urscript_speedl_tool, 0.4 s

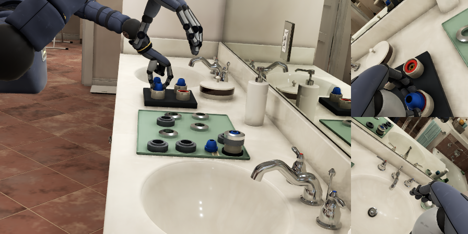R -7 162 1023, 0 100 0, 100 0 -1, 96, tips 15 -12 123, 21 106 124, 4 106 125, -13 107 122, -28 104 102. L -28 425 1772, 0 100 0, -95 0 -30, 27, tips 15 -25 125, 24 -66 125, 6 -68 126, -10 -43 56, -22 -42 51. Base. Camera 497, 2 29 96, 100 -8 0

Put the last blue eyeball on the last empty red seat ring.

speedl(in_tool([0.000, 0.000, 0.000, 0.00, 0.00, 0.00]), a=5) # right
rq_move(0) # right
set_thumb([0.000, 0.000, 0.000]) # right
set_index([0.000, 0.000, 0.000]) # right
set_middle([0.000, 0.000, 0.000]) # right
set_ring([0.000, 0.000, 0.000]) # right
set_little([0.000, 0.000, 0.000]) # right
speedl(in_tool([0.008, -0.001, -0.029, 0.00, -0.13, 0.04]), a=5) # left
rq_move(151) # left
set_thumb([0.000, 0.011, 0.000]) # left
set_index([0.000, -0.013, 0.000]) # left
set_middle([0.000, -0.009, 0.000]) # left
set_ring([0.001, 0.005, 0.014]) # left
set_little([-0.001, 0.003, 0.010]) # left
set_base([0.000, 0.000, 0.000])
